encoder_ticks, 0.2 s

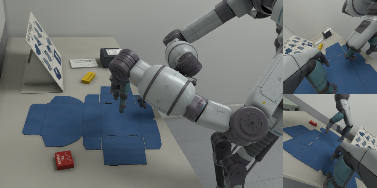R joints 61 22 -78 118 4 -97 79, 551 97 42, 9 -1 -100, 100 0 9, 28, tips 24 25 134, 25 92 135, 8 54 93. L joints 58 34 -35 93 76 -83 -47, 704 149 106, -1 1 -100, -16 99 1, 48, tips 22 -11 153, 22 -104 155, 8 -55 93. Torso joints 509. Base. Camera 819 1204 772, -16 -85 -50, -99 13 10
2741,2296,1166,3388,2097,950,2942,28,24,25,134,25,92,135,8,54,93,2710,2439,1649,3101,2912,1108,1517,48,22,-11,153,22,-104,155,8,-55,93,509,0,0,2048

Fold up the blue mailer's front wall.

2735,2297,1163,3381,2091,960,2944,28,24,24,134,24,92,135,8,54,93,2727,2397,1620,3031,2911,1111,1433,48,22,-11,153,22,-104,155,9,-55,93,509,0,0,2048
